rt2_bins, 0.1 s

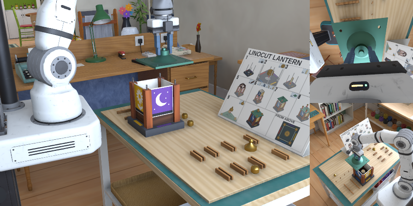R 485 159 1112, 0 0 -100, 99 12 0, 39. Base. Camera -30 -1060 1368, 34 88 -33, 93 -37 -3

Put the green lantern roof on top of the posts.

0 116 122 120 128 128 128 189 128 128 128
